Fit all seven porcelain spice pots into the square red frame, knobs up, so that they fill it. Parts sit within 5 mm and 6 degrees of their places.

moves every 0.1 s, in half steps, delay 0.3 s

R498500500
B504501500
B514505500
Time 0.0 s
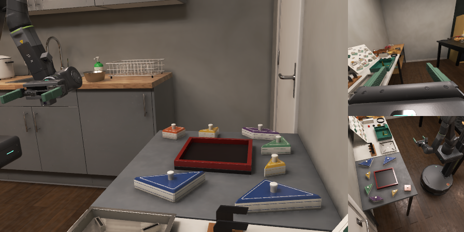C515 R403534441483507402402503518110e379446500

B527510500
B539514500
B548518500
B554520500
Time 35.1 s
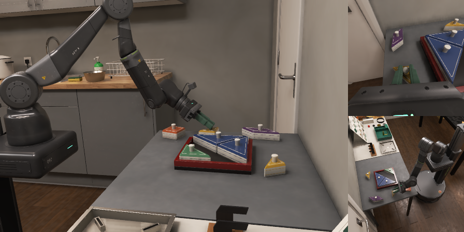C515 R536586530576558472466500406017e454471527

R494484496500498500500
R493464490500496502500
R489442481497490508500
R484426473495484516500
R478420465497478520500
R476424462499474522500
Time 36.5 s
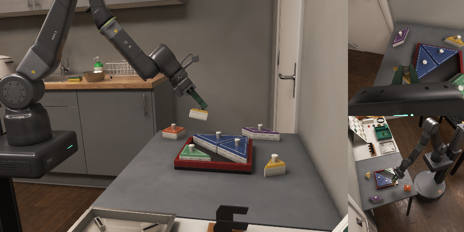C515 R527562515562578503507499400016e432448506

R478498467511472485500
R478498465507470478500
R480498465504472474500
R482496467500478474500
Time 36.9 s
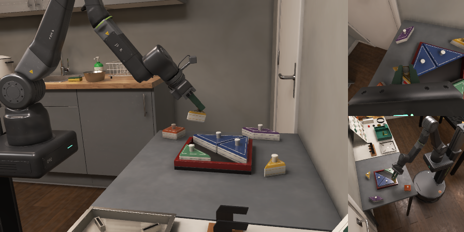C515 R524562509562576521524507403016e431447502

R484496473497484478500
R487500479497492484500
R489504485
R492514494500498498500
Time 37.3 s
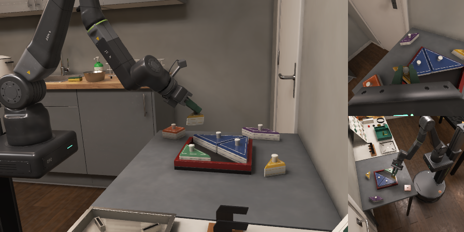C515 R520562501568563536544504410016e433448494

R496526498500496500500
R498536498500494500500
R498538500500494500500
R498532500
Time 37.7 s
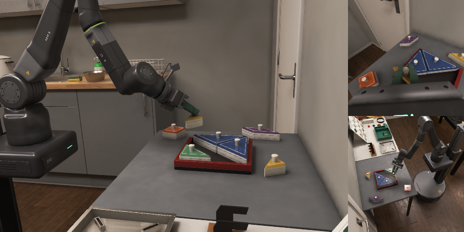C515 R518563498571559538547500412016e435450491

R498524500
R496512502
R496504502
hold
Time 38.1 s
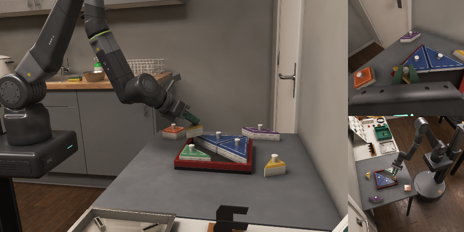C515 R518571498570559541551500414016e441455489

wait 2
R500500500
R500504502
R500508502
R500510500
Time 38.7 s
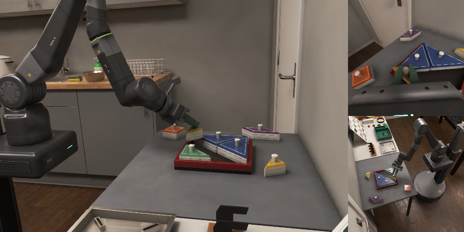C515 R518573498570559541551500414016e442456489

R498510500
R498510500
R498510500
R498510500
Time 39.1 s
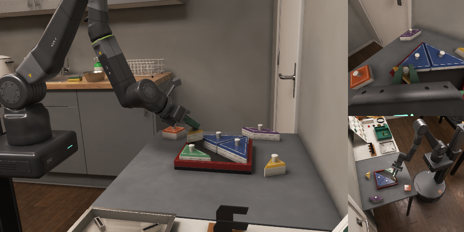C515 R518575498570559541551500414016e444457489

R498510500
R498510500
R498510500
R498510502
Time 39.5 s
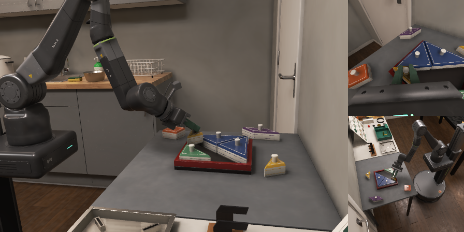C515 R518578498570559541551500414016e446459489

R498508504
R496508504
R496508504
R498508504
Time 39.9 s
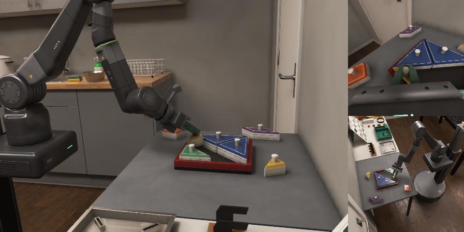C515 R518580498570559541551500414016e447461489

R498508502500500500524
hold
R498500500
hold
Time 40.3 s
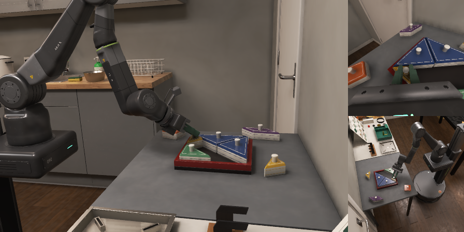C515 R518582499570559541551500414016e449462490

hold
hold
R498484502500498500500
R495466508500496500500
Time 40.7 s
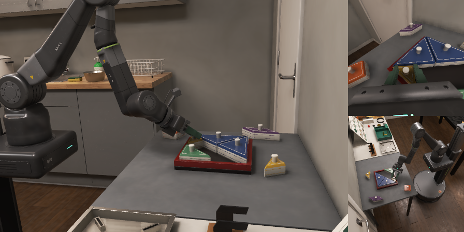C515 R518583499570559541550500414040e449463490

R487452519500492500500
R478446535500486500500
R468456554500478500500
R464470568500472500500
R459486576500468500500
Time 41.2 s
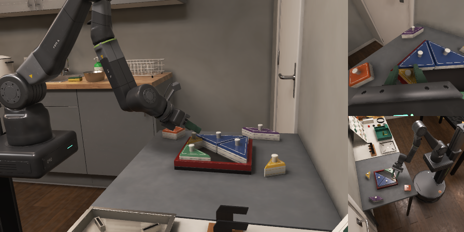C515 R517578500569559542552500415040e445458490

R457494575500464500500
R455502575500464500500
R457504571500466500500
R462512564500470500500
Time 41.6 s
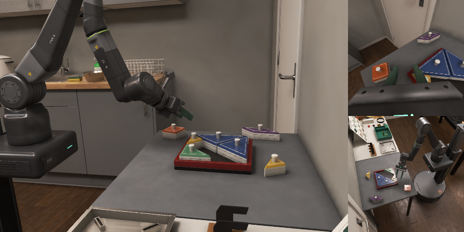C515 R511570512561559553566500425040e439453493

R468522554500474500500
R475528541502480500500
R482528529502486500500
R489522515500492500500
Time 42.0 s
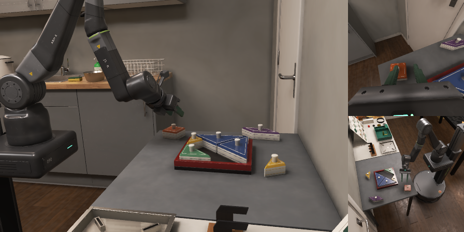C515 R502571528545560566583499444040e440454496

R494516506
R496508502
hold
hold
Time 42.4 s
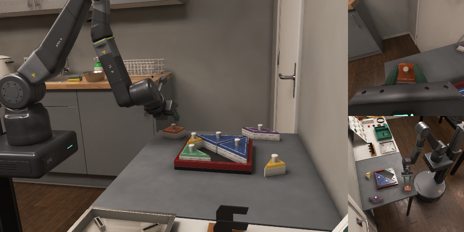C515 R497578537535559572590500456040e445458499

hold
R500506502
R503514508
R505520512
R503522514
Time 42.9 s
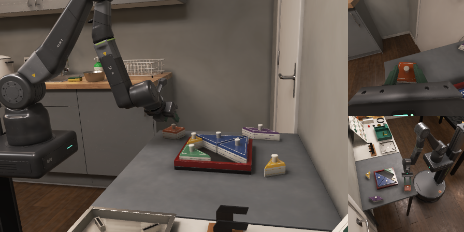C515 R497579537535559572590500456040e446459499

R503520512
R503516510500500500490
R502512506
R500506504
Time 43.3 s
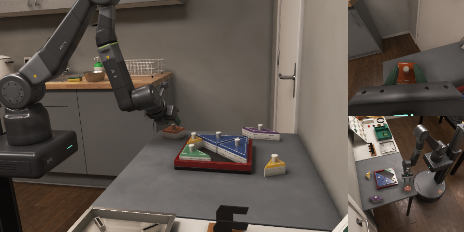C515 R498583539535559572590500456040e450462501

hold
hold
hold
hold
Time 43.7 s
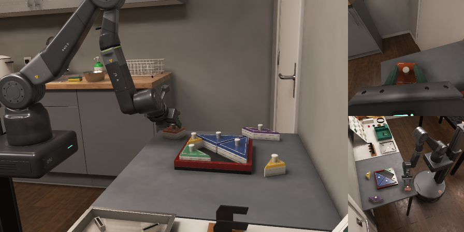C515 R499586541535560572590500456040e452464503

R498498500500500500468
hold
hold
hold
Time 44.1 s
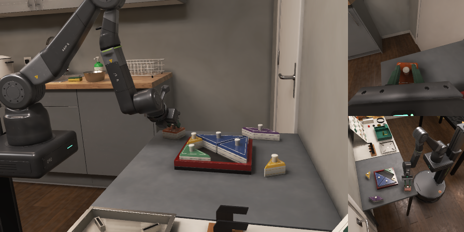C515 R499586541535560572590500456030e452465503

R498496498
R503482490
R507462480500504500500
R514440463500510500500
R520424445500514498500
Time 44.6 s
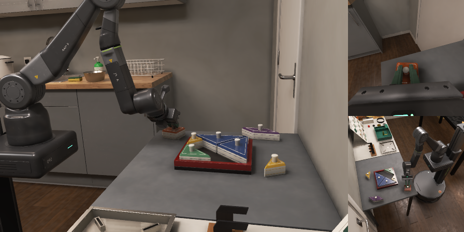C515 R499586541535560572590500456017e452464503

R526422432500518498500
R529432424500522498500
R531456422502520500500
R531478422502518500500
